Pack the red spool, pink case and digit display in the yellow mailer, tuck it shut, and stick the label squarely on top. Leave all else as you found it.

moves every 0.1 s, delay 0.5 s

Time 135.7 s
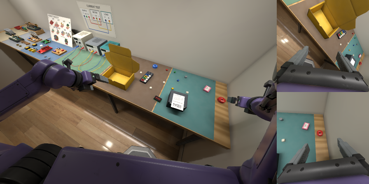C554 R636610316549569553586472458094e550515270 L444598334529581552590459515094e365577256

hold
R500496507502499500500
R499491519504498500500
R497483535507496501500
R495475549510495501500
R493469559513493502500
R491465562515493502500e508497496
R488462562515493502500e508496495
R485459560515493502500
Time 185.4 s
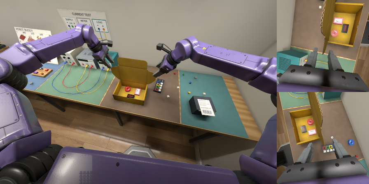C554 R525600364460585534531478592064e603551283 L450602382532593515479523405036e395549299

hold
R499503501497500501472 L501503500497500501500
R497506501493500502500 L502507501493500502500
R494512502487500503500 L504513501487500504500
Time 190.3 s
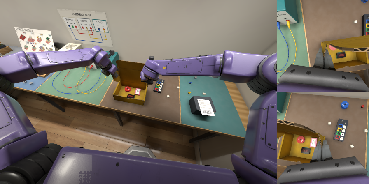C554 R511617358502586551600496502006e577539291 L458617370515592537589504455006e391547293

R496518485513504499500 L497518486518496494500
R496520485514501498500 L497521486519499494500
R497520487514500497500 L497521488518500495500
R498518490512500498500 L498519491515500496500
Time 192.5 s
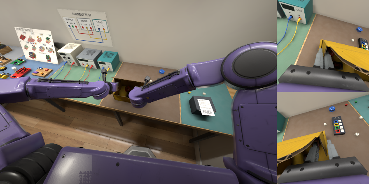C554 R507626349518564574596503474030e559537293 L458626360516564575598496482006e380555287

R500477471499500501500
R508466468496500501500
R517459469491500501500
R517452471485499502500
R509448469480498504500
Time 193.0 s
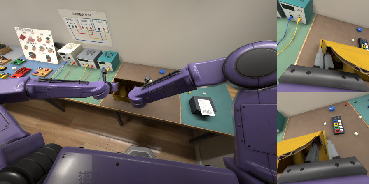C554 R507625347518565574596503474030e559536292 L458626360516564575598496482006e380555287

R495450474477498505500
R482455482476497505500
R467465499476497505500
R455474516476497505500
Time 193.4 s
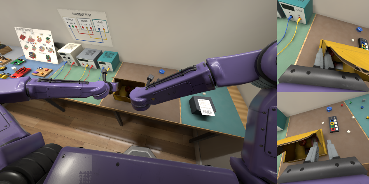C554 R510614337517569570596503474030e566529287 L458626360516564575598496482006e381555287

R449484528477498504500
R448490533478498504500
R458501527484498504500
R472514518490498503500
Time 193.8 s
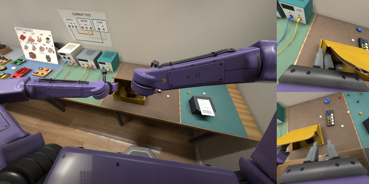C554 R508598329512585552597502475030e578525280 L458626360516565575598497482006e380555287

R486520507497499501500
R495518499502500500500
R498511496
R499507497503500500500
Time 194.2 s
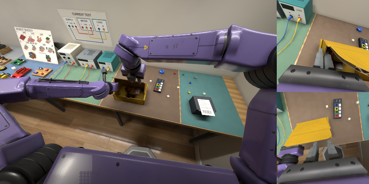C554 R492592337507596528597499477030e566529286 L458626360516565575598497481006e381555287

hold
hold
hold
L499503502498500500540
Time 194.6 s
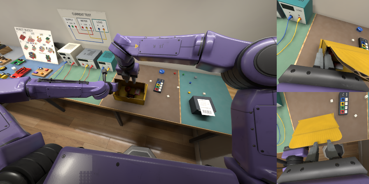C554 R486598339505597524598500478030e559534291 L458626360516564575598497482006e380555287

L499503502498500500540
L499502502499500500540
L500501501499500500540
L500500501500500500530
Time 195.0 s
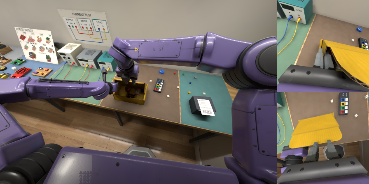C554 R486598339505597526598500478030e559533291 L458626360516564575598497481006e380555287

L500500501
L499499499
L498496495
L496490488
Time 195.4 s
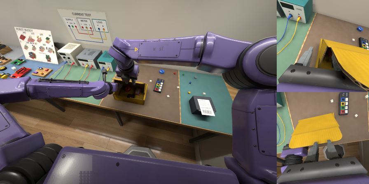C554 R486598338505597525598500478030e559533290 L458627360516565574598496482080e380555287

L490482478
L480478474
L461481484
L448487499499501500500
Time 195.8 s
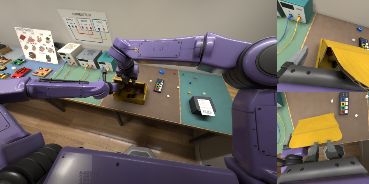C554 R486598338505597525598500478030e559533291 L458627360516565574598496482094e380555287

L446490516497503500500
L456488529493507499500
L477482540489511499500
R501502501 L499477547486514498500
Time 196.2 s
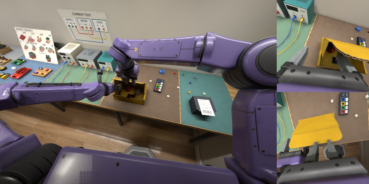C554 R486598338505597525598500478030e559533290 L454621353516565574598496481094e375557279

R502504500501500500500 L519476546485516498500
R502507497503500499500 L535482539485517497500
R501510494505500499500 L549492527485517496500
R500512492506500499500 L559502516484518496500
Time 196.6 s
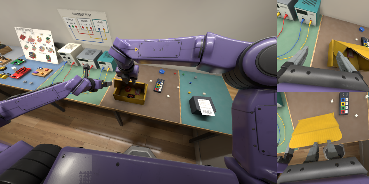C554 R486598339505597526598500478030e559533291 L438617358520569570597495477094e366572262

R499514491507500499500 L567511506483518496500
R499514491507500498500 L572516500483518496500
R499515491507500498500e495495496 L574519497483518496500
R499515491507500498500 L574519496484518496500
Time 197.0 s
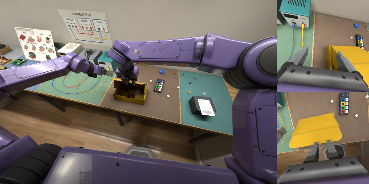C554 R486599338506596527598500479030e559533290 L442610372532579553592488462094e374554275

R499515492507500498500 L573519495483518497500
R500514492506500498500 L571520494484517497500
R500513494505500499500 L567522493485516497500
R500510495504500499500 L556526493487513497500
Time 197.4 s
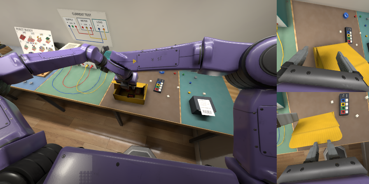C554 R485604334507593536598500479030e559532289 L467613375545585527580474446094e392549296

R500507498 L537531493491509498500
R500504499 L518533494
L505528493
L500520494
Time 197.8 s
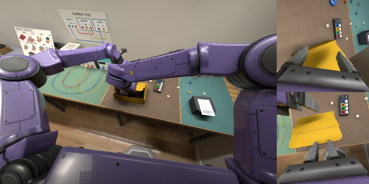C554 R485607332509590542598500479030e557531288 L487619374550586504569463438094e405553306

L499511495
L499505497
hold
hold
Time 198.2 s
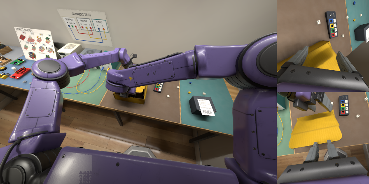C554 R485609330509589545598500479030e556531288 L499628372552585491562455435094e419561314

R501505503504500499500 L499502498
R501511504508499498500 L499503498
R501519502513500497500
R501526502516500496500 L499504499
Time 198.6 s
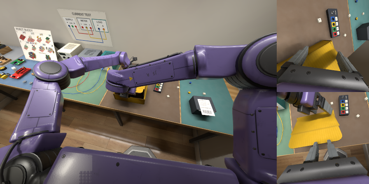C554 R485609330510589544598500479030e556531288 L499632371552585491561456435094e418563314

R501531504518500496500
R502533506518500496500 L499505498
R502533509517500496500 L499505498
R503531512515500497500e471514503 L499506498
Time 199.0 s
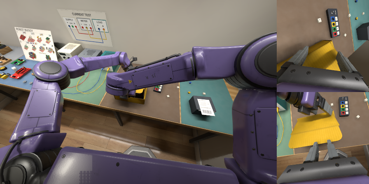C553 R485611330510587549598500479030e555530289 L499632371552585492561456434094e418563314

R504529516512500497500e481520509
R505525520e493525515 L500506498
R505519524499500500500e512526520
R506513524491500502500e525522520 L500507498
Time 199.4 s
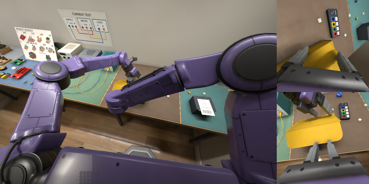C554 R485620330514575565598500479030e547531287 L499632371552585492561456434094e418563314

R505508519486500503500 L500511497
R503506511485500504500 L500516497
R501508502489500503500 L499520497
R499510498 L499522497
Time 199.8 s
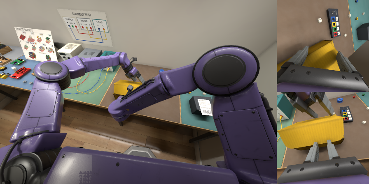C554 R486629335515566573598500479030e540536289 L499633371553585492561455435094e418563314

R499508498 L499520498
R500505500499501500500 L500515498499499501500
hold
hold
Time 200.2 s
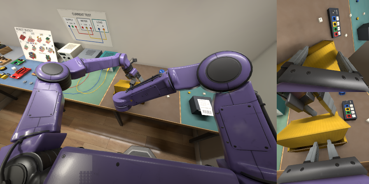C554 R487632339513576563598500480030e547542295 L499635371553584491561455435094e418564314

hold
hold
R499499498 L500512498
R498495491 L500515498
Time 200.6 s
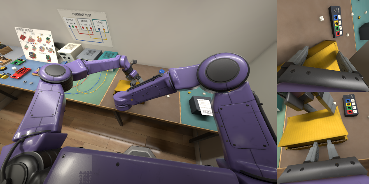C554 R487635338512579560598500480030e549544296 L499638371553584491561455434094e419567315

R497481485 L500515498
R500467484501499499500 L500510498
R516460494504495496500 L500501499
R535464507507490492500 L500492499
R551475520509486489500 L500477500
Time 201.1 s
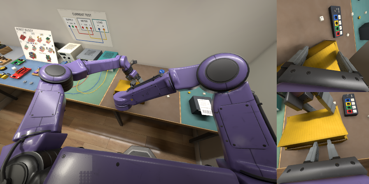C554 R487635337513579560598500479030e549544296 L499638371553584491561455435094e419567315

R560484526511484487500 L499463500502498501500
R563489528512484487500e540480482 L494460495506495503500
R563490527512483486500e540482480 L488467487510491505500e475460483
R563489526512483486500e541484478 L483478481513488506500
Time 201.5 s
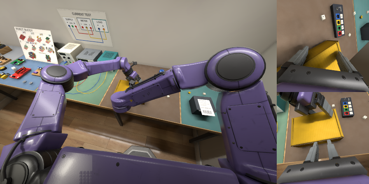C554 R487626333513578561598499481030e551539293 L499641371553584491561454435094e419568315

R564488523512483486500e543487477 L480487477515486507500
R565487521512483486500e545490474 L480494476515486507500
R565486519512483487500e547493472 L480496475516486507500
R565485517512483487500e550497468 L480497475515486506500
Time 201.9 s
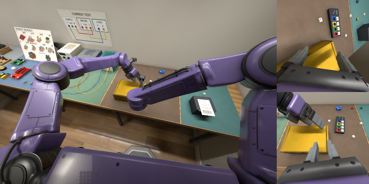C554 R505619340511569572599488497030e564531288 L498631370552585494563457436094e416562313

R565484514512483487500 L480496474516486506500
R564484510512483486500 L480496474515486506500
R563484506512484486500 L479498474515486507500
R561488499512483486500 L482508478512487506500
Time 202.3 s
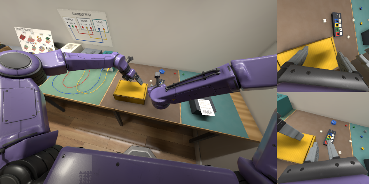C554 R526615349505556582595472513030e579526281 L493626364544588515575472440094e408548305

R558492492513483487500e557529445 L485518483510489504500
R554497484513483486500e556539438 L491525490506493502500
R549502478512484487500e549545434 L496526496
R539506474511486488500e530529446 L499521499
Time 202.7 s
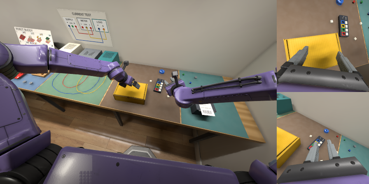C554 R548610354496544589585455526030e596526269 L486624356534586538585489449094e408532296

R531509473509487489500e502496472 L500515500
R525510472508489490500e484473493 L500509500
R526512467508488490500e478466503 L499506500
R529515459509486489500e481473505
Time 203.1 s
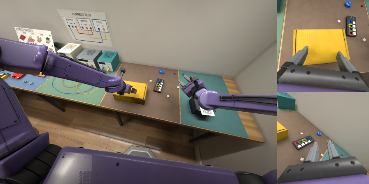C554 R567607353484533593571439534030e615534251 L480629349523582552591499460094e413526293

R532518451511484488500e485480509 L499498500
R534519447511482487500e488488515 L500491500
R534520445512482487500e493496520 L500478503500503500500
R534520445512482487500e499504522 L498466507500506500500e501475475
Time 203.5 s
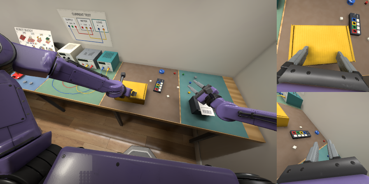C554 R579609344473525593557426536030e620538238 L480634349523582553592500460094e413530297

R534520444512482487500e504512522 L497464513500512500500e501475474
R535521444512482487500e509518519 L497470518500518500500e499482480
R534520446511483487500e511522517 L497478523500522500500e488498492
R532519450510484488500e513524512 L497484526501524500500e470518503
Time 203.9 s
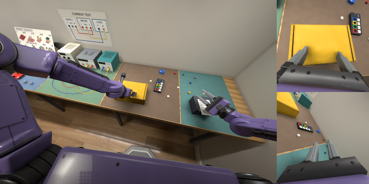C554 R590615330461519590540415535030e615531240 L480634349523582553592500460094e414529296

R526515460508487491500e512522503 L496487526501524500500e455536510
R519510472506491493500 L494489524500524500500e452547513
R511505484504495496500 L493489523500525500500e458549512
L493489523500525500500e470545512
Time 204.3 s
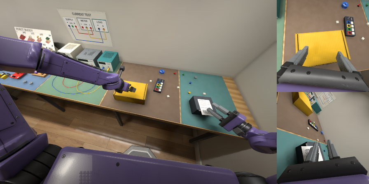C554 R602622309444514582517405527030e617535248 L479623353530582548585500447094e413522288

R502501498 L493489523500525500500e481538512
L493489523500525499500
L494490520500522499500
L496492516500518499500
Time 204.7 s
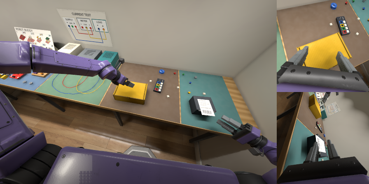C554 R610627296435513575504402521030e620540248 L478619360540582541571501429094e402531290

L498495510501512500500
L499497505
hold
hold
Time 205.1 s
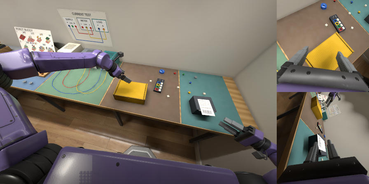C554 R612628295434513574502402519030e621541247 L476615368550582528549500413094e394544295

hold
hold
hold
R499504503500500500496 L500500500500500500460
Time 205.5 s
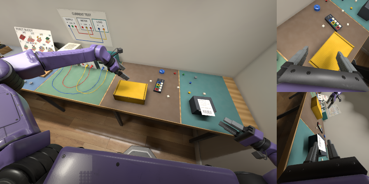C554 R612628295434513574502402519030e621542247 L475613372554582519533500406094e394549298

R498509507 L500500500500500500460
R495517514 L500500500500500500460
R493522521 L500500500500500500460
R492519525500501500500 L500499500500500500460
R492513525 L500499500500500500488
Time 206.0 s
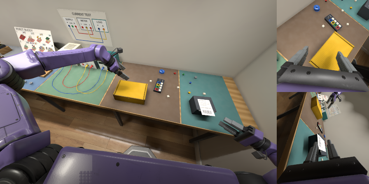C554 R612628295434513574502402519027e621542247 L475613372554582519533500406094e394549298

R493506522
R494502518 L500500500
R496500511
hold
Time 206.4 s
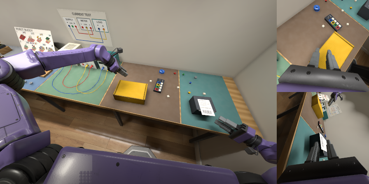C554 R610633300434513574502402519026e623546248 L475613372554582519533500406014e394549298

hold
hold
R500500500500500500474
hold
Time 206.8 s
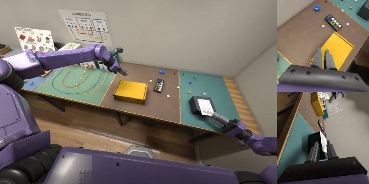C554 R608636307434512574503402519026e624549251 L475613372554582519533500406013e395549298

hold
hold
R500502500
hold
R500501500
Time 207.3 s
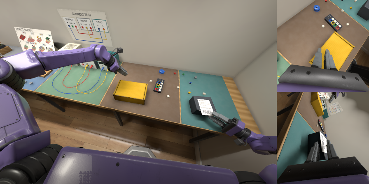C554 R607636308434513574503402519021e623549251 L475613372554582519533500406013e395549298

R500496500
R500488500
R500472500e487474502
R496460501e482465499
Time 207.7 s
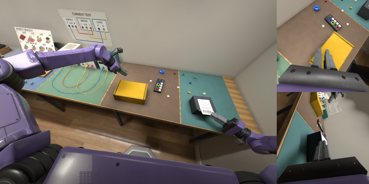C554 R607635308434512575503402518000e624549251 L475613373554582519533500406013e395549298

R480461508e478464503
R462470517501500500500
R447483524502501500500
R440492528
R436497529
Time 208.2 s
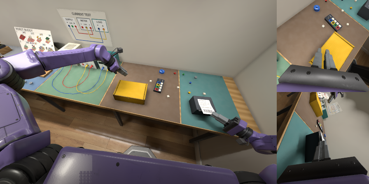C554 R607632308434513574503402519000e621545252 L475613372554582519533500406013e394549298

R435499529501501500500e490497516
R434499529
R434499528501501500500
R434499527501501499500
